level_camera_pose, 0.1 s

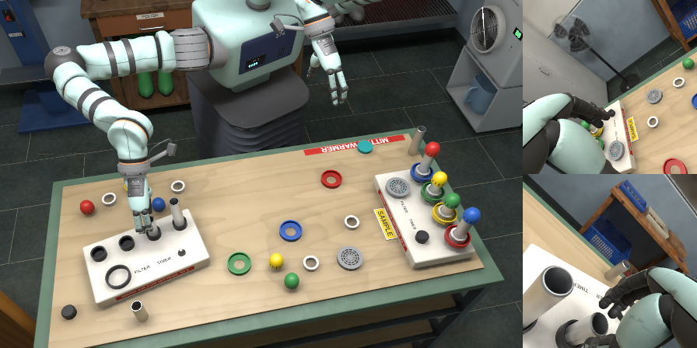R -253 831 528, -1 100 0, 4 0 -100, 32, tips 12 17 104, 20 62 106, 5 62 105. L 136 639 744, 0 100 0, -53 0 85, 81, tips 13 10 103, 18 -89 104, 3 -90 105. Base. Camera 1806, 0 79 62, 100 0 0
R437708382499600500504500400032t500500500i500500500m500500500 L534660436500600500447500585081t500500500i500500500m500500500 B500500500

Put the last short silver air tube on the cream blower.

R437703377499600499503499400033t500499500i500501500m500501500
